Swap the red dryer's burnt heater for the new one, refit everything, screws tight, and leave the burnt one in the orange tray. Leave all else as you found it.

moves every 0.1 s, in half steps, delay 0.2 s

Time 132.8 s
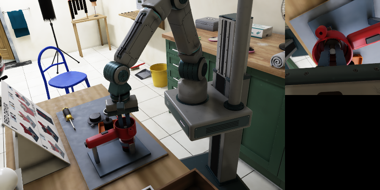C528 R473633428500600500402500481013e526523475

R500512500
R500500500
hold
hold
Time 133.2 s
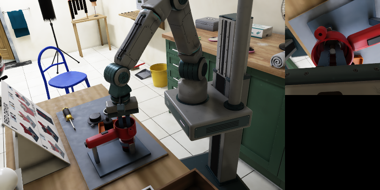C528 R473634428500600500402500481013e525523475

hold
hold
hold
R500500500500500500517
hold
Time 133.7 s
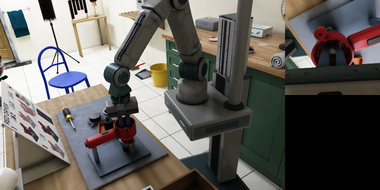C528 R473634428500600500402500481013e525523475

hold
R500480502
R500452502
R499424504498502502500
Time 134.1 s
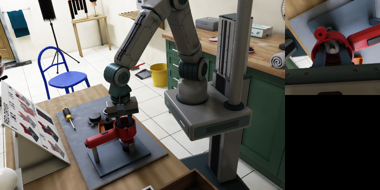C528 R473634428500600500402500481030e525523475

R499412506
R488428530496512501500
R477458561491522502503
R468496588487530504500
